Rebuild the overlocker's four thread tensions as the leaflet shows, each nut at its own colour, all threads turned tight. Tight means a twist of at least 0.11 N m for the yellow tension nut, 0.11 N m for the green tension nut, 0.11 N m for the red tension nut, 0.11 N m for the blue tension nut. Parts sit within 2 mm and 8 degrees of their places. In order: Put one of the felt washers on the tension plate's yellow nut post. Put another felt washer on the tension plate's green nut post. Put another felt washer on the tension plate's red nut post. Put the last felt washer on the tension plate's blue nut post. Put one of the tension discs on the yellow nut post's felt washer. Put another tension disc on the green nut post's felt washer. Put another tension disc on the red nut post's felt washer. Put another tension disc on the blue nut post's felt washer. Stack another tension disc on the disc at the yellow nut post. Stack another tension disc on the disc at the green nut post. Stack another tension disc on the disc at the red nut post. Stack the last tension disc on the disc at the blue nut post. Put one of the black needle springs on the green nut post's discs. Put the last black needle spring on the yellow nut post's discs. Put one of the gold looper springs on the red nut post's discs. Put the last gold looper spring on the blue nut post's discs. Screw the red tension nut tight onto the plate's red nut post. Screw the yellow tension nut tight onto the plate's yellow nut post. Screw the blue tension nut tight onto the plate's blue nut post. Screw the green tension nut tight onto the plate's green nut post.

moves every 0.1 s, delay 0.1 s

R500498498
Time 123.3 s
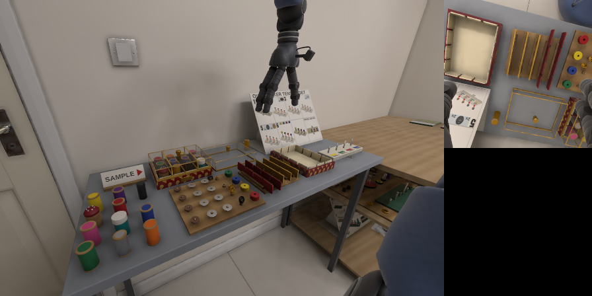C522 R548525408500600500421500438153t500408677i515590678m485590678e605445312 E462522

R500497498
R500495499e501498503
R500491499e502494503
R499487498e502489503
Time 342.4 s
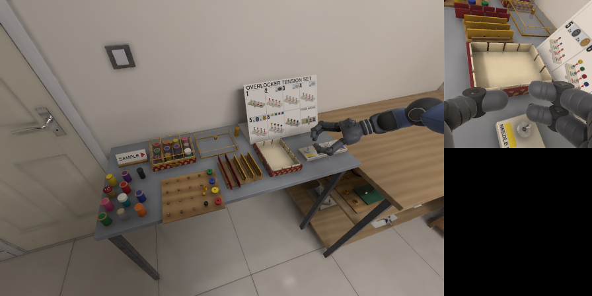C543 R591634398424563515503480598021t500477659i515521660m485521660e686551280 E504543

R441501470493490479500e479476546
R440500470494490479500e474475551
R440501470496490478500e469475555
R441502470497491478500e463474558
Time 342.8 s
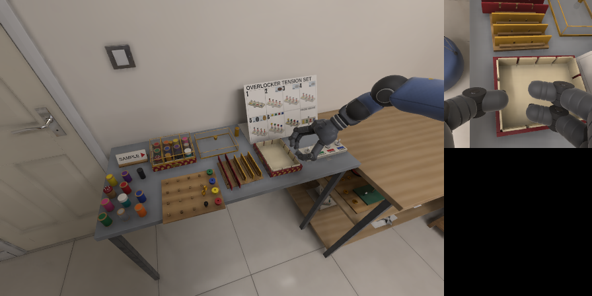C543 R568636385444583500486490598021t500477659i515521660m485521660e676541299 E504543

R443500471499491479500e456473560
R447501473500492481500e453474557
R449501473501493482500
R453501475502494483500
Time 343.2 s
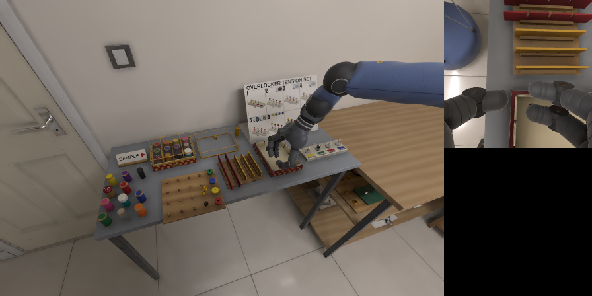C543 R547637374471596495472497596021t500477659i515521660m485521660e657529323 E504543

R456501477503494484500
R456500477503493486500e439479546
R454500475504491488500e437479542
R452501474504488490500e434480538
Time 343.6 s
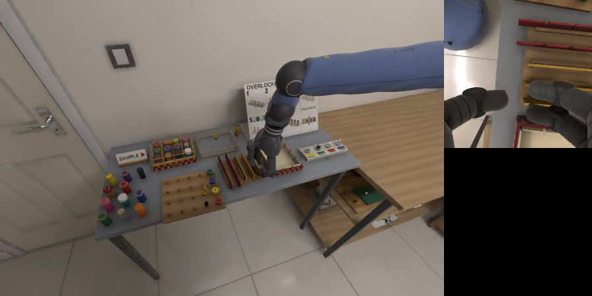C543 R529638364493600498463499593021t500477659i515521660m485521660e632520342 E504543

R450501472502483494500e437481531
R448500471501479498500e443487525
R447500470500477500500e447494522
R446501469500476500500e447500521
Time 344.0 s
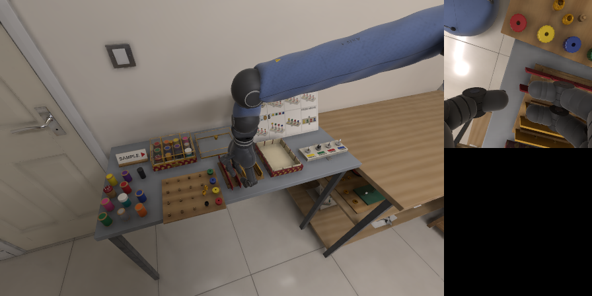C543 R509639353501600501440499580021t500477659i515521660m485521660e606514354 E504543

R446503469499476500500e445502519
R449507471499476501500e447505516
R463519479500477501500
R480530488500478501500
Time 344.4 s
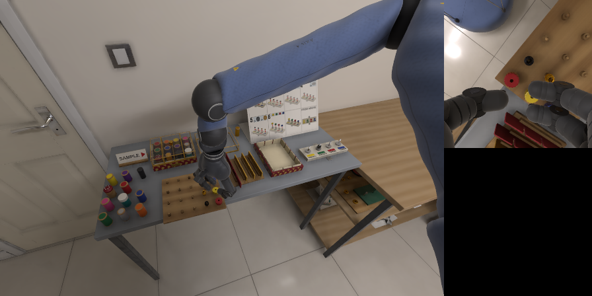C543 R488641341500600501416500554021t500477659i515521660m485521660e583515362 E504543

R493529495500486501500
R499520498
R500509499
R499503499
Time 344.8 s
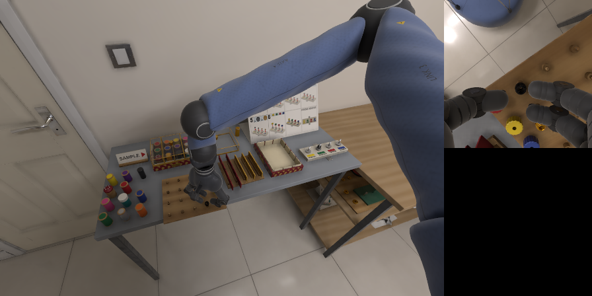C543 R485652339500600500408500540021t500477659i515521660m485521660e580523364 E504543

hold
hold
hold
hold
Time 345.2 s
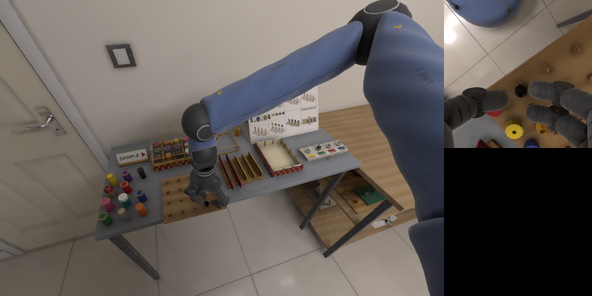C543 R485652339500600501408499540021t500477659i515521660m485521660e580523364 E504543

hold
R500499500
hold
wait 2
R498506498
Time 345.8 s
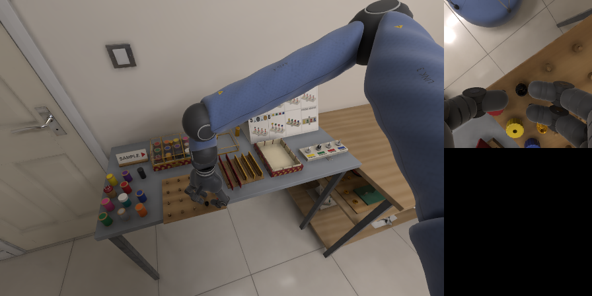C543 R485652339500600501408499540021t500477659i515521660m485521660e580523364 E504543

R497512498
R497514498
R498512499e498508502
R499507498
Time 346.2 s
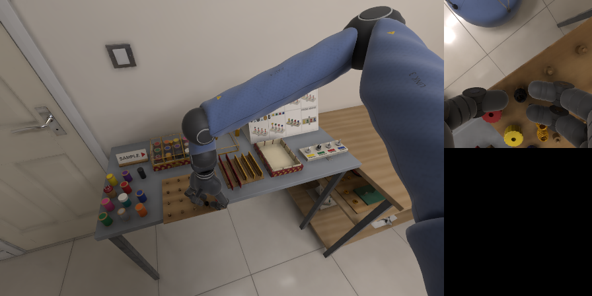C543 R485657339500600500408499540021t500477659i515521660m485521660e579527365 E504543

hold
hold
hold
Rt500506500i500496501m500496501
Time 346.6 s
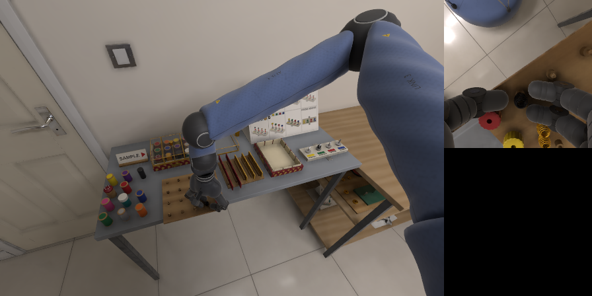C543 R485658338500600501408499540021t500477659i515521660m485521660e578527365 E504543

R499500500t500507500
Ri500495500m500495500
R499499499t500504500i500495500m500494500
Rt500503500i500495500m500494500
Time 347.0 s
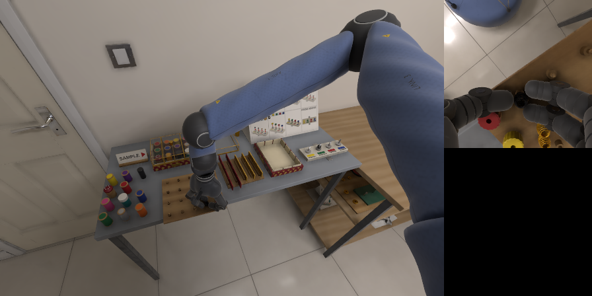C543 R485659339500600501408499540010t500484659i515516660m485516660e578527365 E504543

Rt500503500i500495500m500495500
Rt500498500i500495500m500494500
Rt500498499i500494499m500494499
Ri500494499
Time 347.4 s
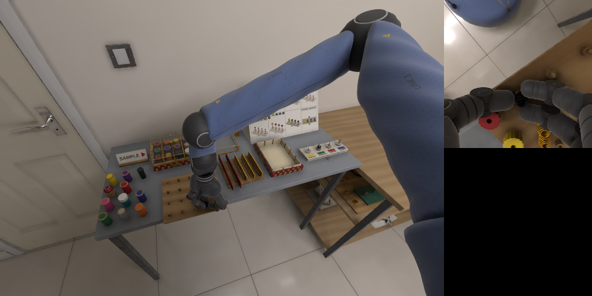C543 R485658339500600501408499540005t500483659i515511661m485510661e578527365 E504543

Rt500504498i500499498m500499498
R500498499t500506498i500499498m500499498
R500492499
R500485500500499500500
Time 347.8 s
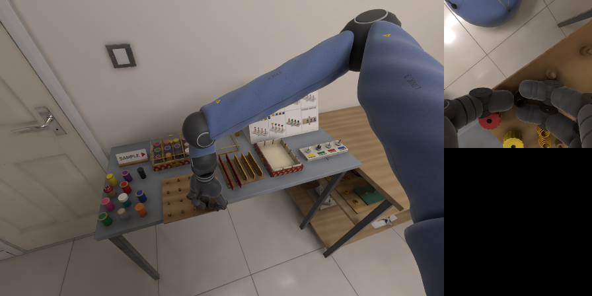C543 R485657338500600501408499540003t500485659i515511660m485509659e579526365 E504543

R503476502500496500500
R510470506500492500500
R525473514500488499500
R537482522500486499500e546484485
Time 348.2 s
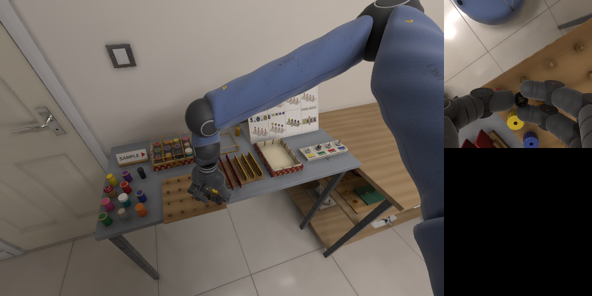C543 R490647342500600501405500530003t500485659i515511660m485509659e587518362 E504543

R544491527500485500500e552489482
R545496527500485500500e551496482
R546499527500484499500e550497481
R545499528501484499500e546498480
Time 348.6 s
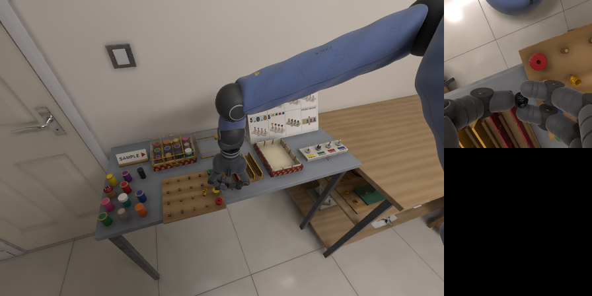C543 R509645353499600500400499508003t500485659i515511660m485509659e607515354 E504543

R545499528501484500500e544498478
R545499527501485500500
R546499527500485499500
R545499527500484499500
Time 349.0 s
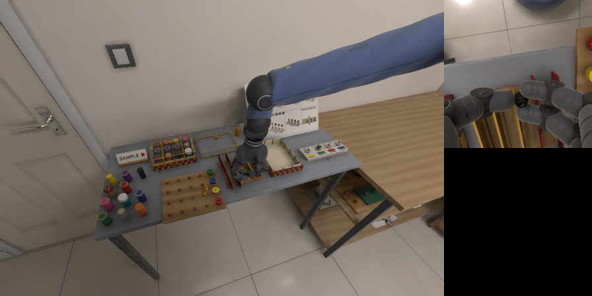C543 R528645365499600500401499486003t500485659i515511660m485509659e625514345 E504543

R545498527501484499500e532500479
R545499526501485499500e531499479
R545499527501485499500e528499480
R545498527501484499500e525500481
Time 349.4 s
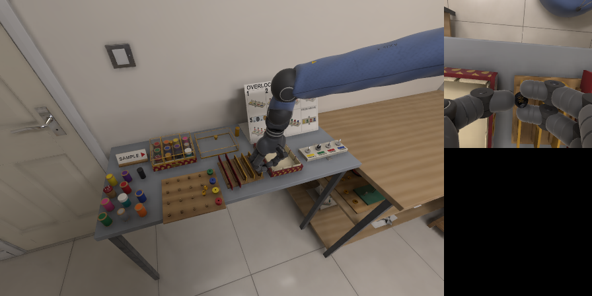C543 R547645377499600500407499464003t500485659i515511660m485509659e638514336 E504543

R545498527501484499500e522500482
R545499527501484499500e519501484
R545499527501485499500e518501485
R545498527501485499500e515501487
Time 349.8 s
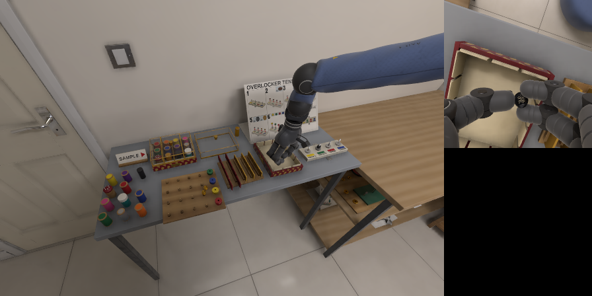C543 R566645388499600500418499443003t500485659i515511660m485509659e646514329 E504543

R545498527501484499500e512501489
R545498527501484499500e514510490
R545498527500484500500e516517491
R545499526500485500500
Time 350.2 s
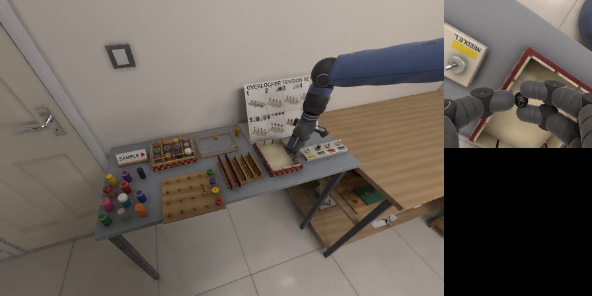C543 R586645400499600499433499426003t500485659i515511660m485509659e652517324 E504543

R540500524501485499500
R533500520501485499500
R523501514501487499500
R515503508501490499500e501509502
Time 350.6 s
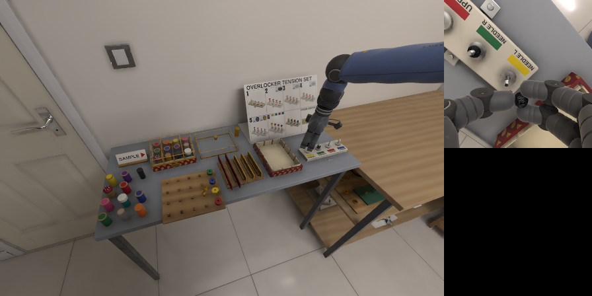C543 R600646409499600499450498413003t500485659i515511660m485509659e654518323 E504543

R506502503501494499500
R501500500
hold
hold
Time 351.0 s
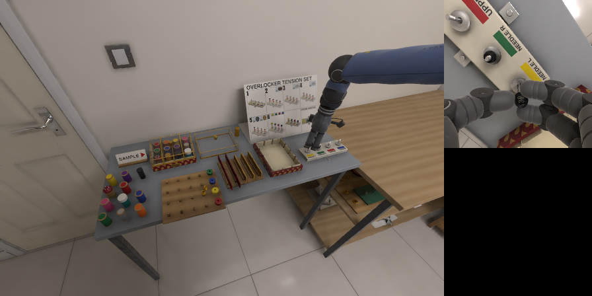C543 R602647410499600500455499411003t500485659i515511660m485509659e654520323 E504543

hold
hold
R498498499
hold
hold
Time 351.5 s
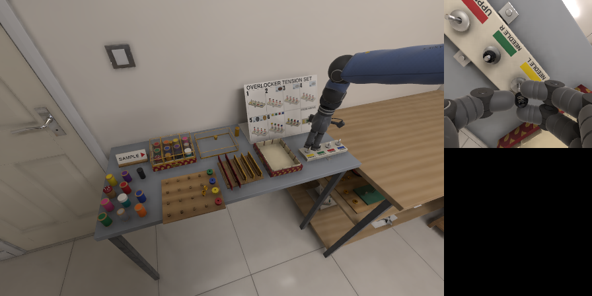C543 R602647410499600500455499411003t500485659i515511660m485509659e654519323 E504543

hold
R499500499
R500501500
R500503500
R500503500
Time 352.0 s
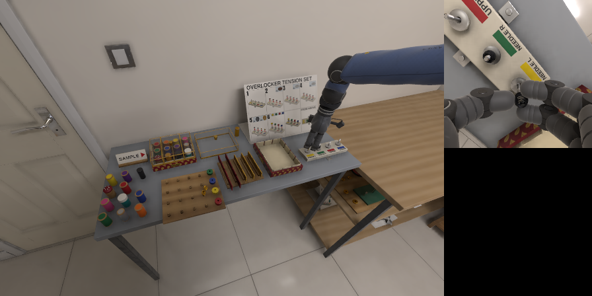C543 R602648410499600500455499411003t500485659i515511660m485509659e654520323 E504543

R499504500
R499504500
R499504499
R499504499
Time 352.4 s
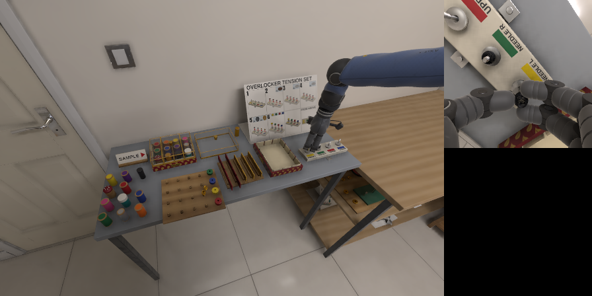C543 R602650410499600500455499411003t500485659i515511660m485509659e654521324 E504543

R499504499
R499504499
R499504499
R499505499
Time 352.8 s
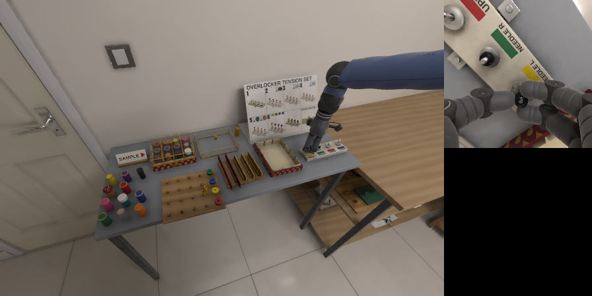C543 R602653410499600500455499411003t500485659i515511660m485509659e654523324 E504543

R499505499
R499504499
R499502499
hold
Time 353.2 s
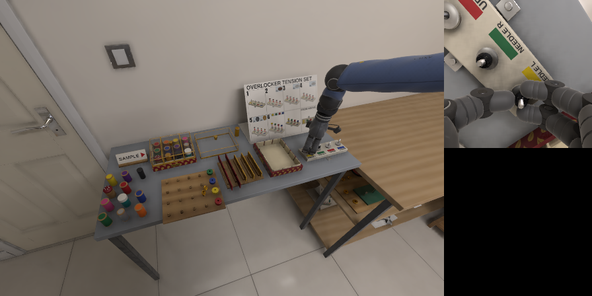C543 R602655410499600500455499411003t500485659i515511660m485509659e654524325 E504543

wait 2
Rt500502499i500498499m500500499
Rt500498499i500503499m500505500
Rt500494500i500508500m500510501
Rt500493500i500509500m500511501
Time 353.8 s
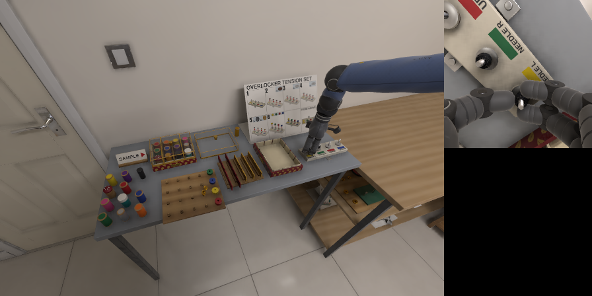C543 R602655410499600500455499411006t500484658i515513659m485512659e654524325 E504543

Rt500494501i500508501m500509501
Rt500497500i500504500m500504500
hold
hold
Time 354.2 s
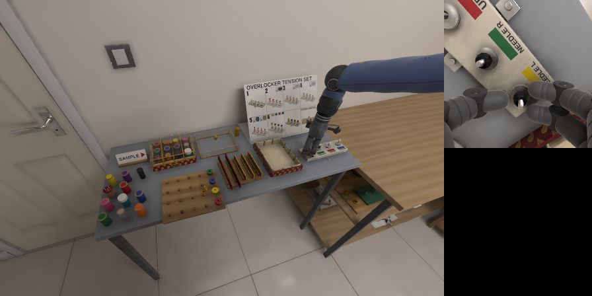C543 R602655410499600500455499411021t500478658i515521660m485521660e654524325 E504543

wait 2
R499494499
R499488499
R495481497500498500500
R489474494500495500500
R477476489500492500500e495486500
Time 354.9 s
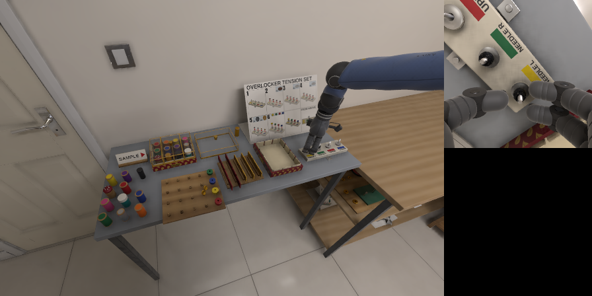C543 R601650410499600500456499410021t500478658i515521660m485521660e654521323 E504543

R463485482500489500500e491489505
R453494477500487499500e488494510
R450498476500486500500e487497512
R449499476500486500500e486497513
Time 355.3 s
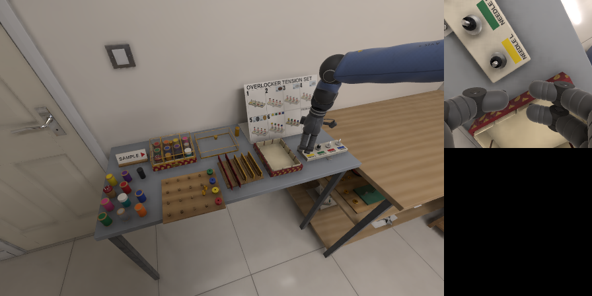C543 R586645402500600500472500404021t500478658i515521660m485521660e650516326 E504543

R450499476500486500500e484497514
R450499476499486501500e483499515
R450498476499487501500e481498516
R450498476500487500500e479497517
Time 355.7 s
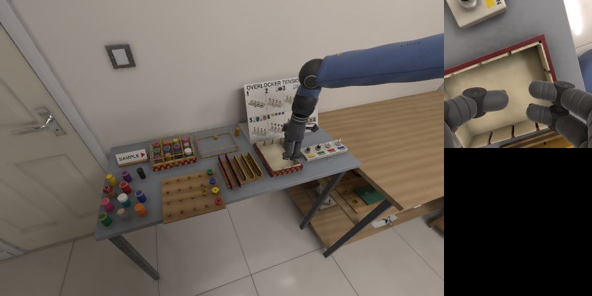C543 R566645393500600500492500400021t500478658i515521660m485521660e642514332 E504543

R450499475500486500500e476497518
R450499475499486501500e475498518
R450499475499487501500
R450498475500487501500
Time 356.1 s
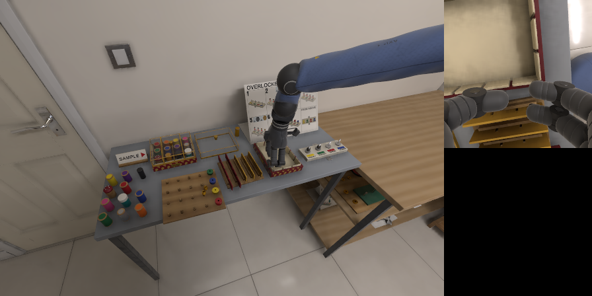C543 R545645383500600500511500401021t500478658i515521660m485521660e631512340 E504543

R450499475500486500500
R450499476500486500500e464498520
R450499476499487500500e463497519
R450498476499487501500e462499518
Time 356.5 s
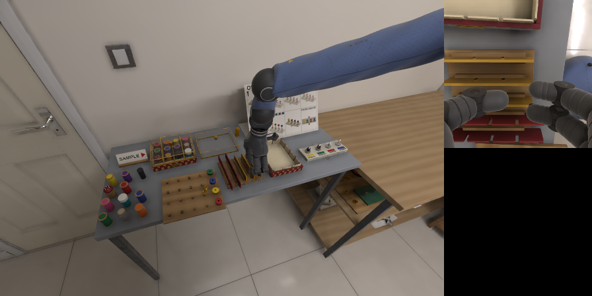C543 R525645373500600500530500405021t500478658i515521660m485521660e616510348 E504543

R450498476500486501500e462499517
R451499476500486501500e460500516
R451499475500487500500
R450500475500487500500
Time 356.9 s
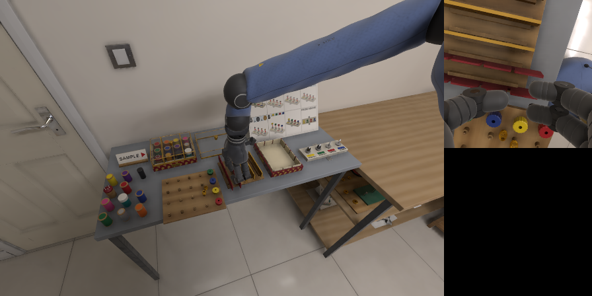C543 R505645363500600500549500413021t500478658i515521660m485521660e597509356 E504543

R451502476500486500500
R455506478500486501500e458505512
R461511481500487501500
R472515486500488501500
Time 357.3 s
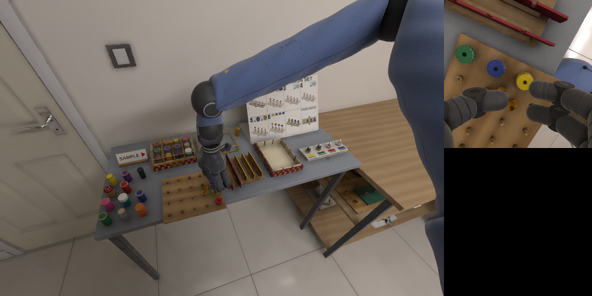C543 R486647354500600500565500424021t500478658i515521660m485521660e579510361 E504543

R485515492500490500500
R495511497500493500500
R498505498
hold
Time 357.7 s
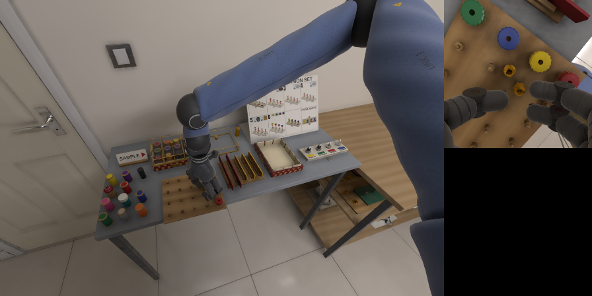C543 R480653351500600500574499433021t500478658i515521660m485521660e573514363 E504543

hold
hold
R499505500
R499510502
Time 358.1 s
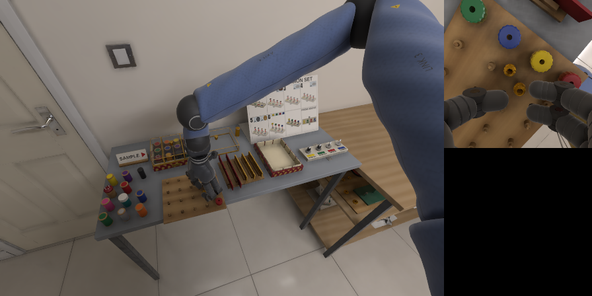C543 R480654351500600500574500433021t500478658i515521660m485521660e573515363 E504543

R499513502
R499511501
R499507498
hold
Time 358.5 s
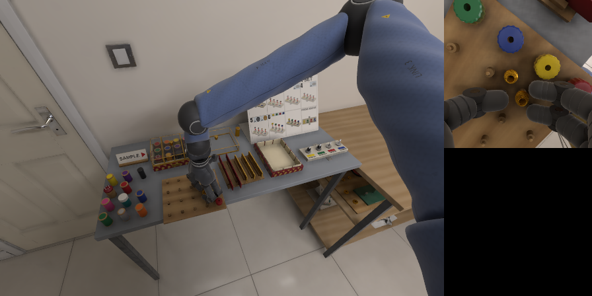C543 R480658351500600499574500433021t500478658i515521660m485521660e573518364 E504543

hold
hold
Rt500506500i500496500m500496500
Ri500495500m500495500
Rt500506500m500495500
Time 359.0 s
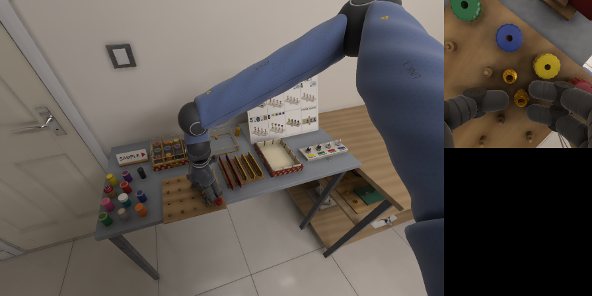C543 R480658351500600500574500433017t500480659i515520660m485520660e572518364 E504543

Rt500504500i500495500m500495500
Ri500495500m500495500
Rt500503500m500495500
Rt500500499i500495500m500495500
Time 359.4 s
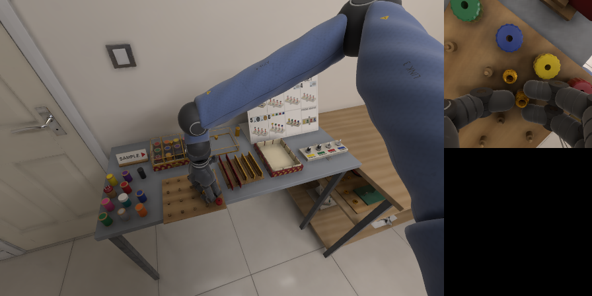C543 R480658351500600500574500433007t500485659i515514660m485514660e572518364 E504543

Ri500499500m500500499
Rt500501499i500499499m500499499
Rt500503499
R499498500i500498499
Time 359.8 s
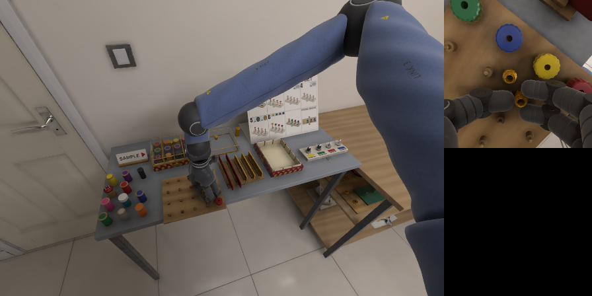C543 R480658351500600500574500433006t500485658i515513660m485512660e572518364 E504543

R499492500m500498499
R500484500i500497499
R506474501500503500500t500502499e513482493
R514469505500506500500e522478490
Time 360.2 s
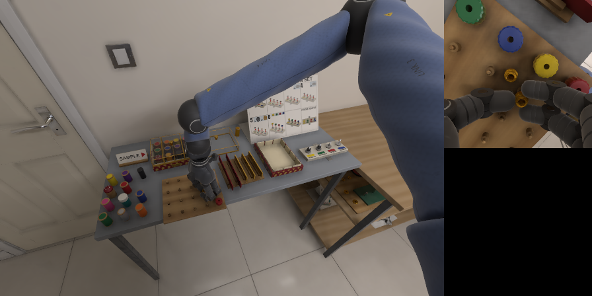C543 R480654351500600500574500433004t500486658i515513660m485512660e575514362 E504543

R528473512500509500500e536482488
R541483518499511500500e547491487
R549492522499512500500
R550497523500512500500
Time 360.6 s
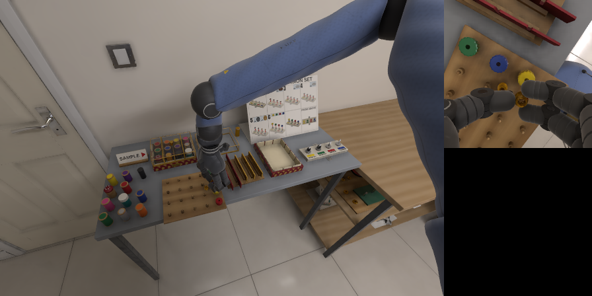C543 R494645358499600499564500423004t500486658i515513660m485512660e593509357 E504543

R549499522500511499500
R549499522500511499500e545502483
R549499522500512499500e545500481
R550499522501512499500e544501480
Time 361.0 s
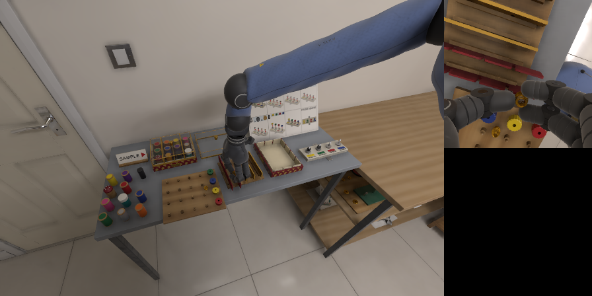C543 R515645367499600499550499414004t500486658i515513660m485512660e612509350 E504543

R550499522501512499500e542504480
R550499522500512499500e539505480
R549499522500512499500e537506480
R549499522500511499500e534505480
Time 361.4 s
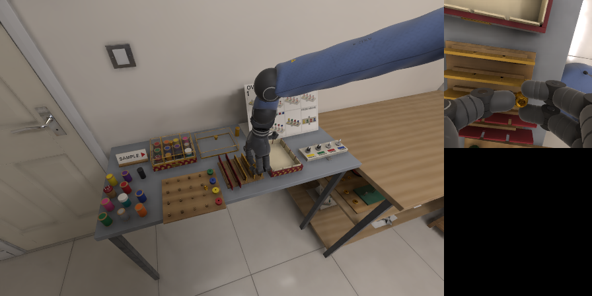C543 R536645377499600499534499406004t500486658i515513660m485512660e629511341 E504543

R550499522500511499500e532505480
R550498522501512499500e529505480
R550498522501512499500e528506480
R550499522501512499500e526507481
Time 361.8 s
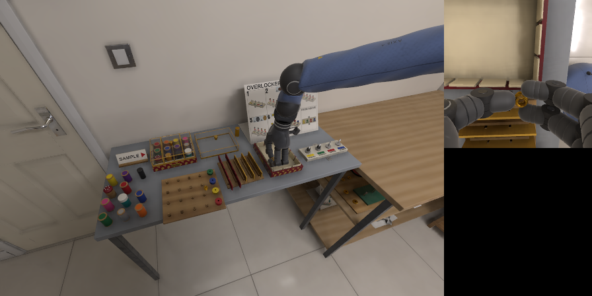C543 R557645386499600499518499402004t500486658i515513660m485512660e641513333 E504543

R550498522500512500500e522506483
R549498522500512500500
R549499521500512499500
R550499521501512499500
